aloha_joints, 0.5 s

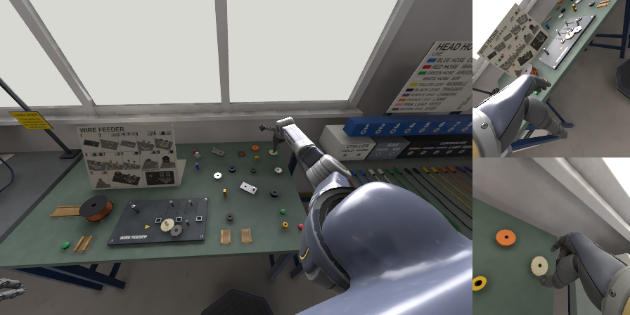R joints 55 68 -66 35 43 -51 26, 600 -616 55, -1 0 -100, 73 -69 -1, 40, tips 15 9 124, 15 84 125, 6 43 74, -10 40 66, -21 39 59. L joints 88 58 -64 83 88 -93 -64, 403 437 133, 0 0 -100, -62 78 0, 96, tips 15 12 123, 21 -106 124, 4 -106 125, -13 -107 122, -28 -104 102. Torso joints 630. Base. Head -32 43. Camera 104 -44 646, 62 -38 -69, -52 -85 0
[1.539, 1.020, -1.113, 1.453, 1.536, -1.625, -1.108, 1.00, 0.015, 0.012, 0.123, 0.021, -0.106, 0.124, 0.004, -0.106, 0.125, -0.013, -0.107, 0.122, -0.028, -0.104, 0.102, 0.957, 1.189, -1.146, 0.604, 0.750, -0.887, 0.450, 0.41, 0.015, 0.009, 0.124, 0.015, 0.084, 0.125, 0.006, 0.043, 0.074, -0.010, 0.040, 0.066, -0.021, 0.039, 0.059, 0.630, 0.000, 0.000, 0.000, -0.551, 0.756]

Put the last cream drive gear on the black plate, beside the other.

[1.539, 1.020, -1.114, 1.453, 1.536, -1.625, -1.108, 1.00, 0.015, 0.012, 0.123, 0.021, -0.106, 0.124, 0.004, -0.106, 0.125, -0.013, -0.107, 0.122, -0.028, -0.104, 0.102, 0.958, 1.181, -1.150, 0.609, 0.740, -0.879, 0.460, 0.42, 0.015, 0.009, 0.124, 0.016, 0.084, 0.125, 0.006, 0.043, 0.074, -0.010, 0.041, 0.066, -0.021, 0.039, 0.059, 0.630, 0.000, 0.000, 0.000, -0.551, 0.756]
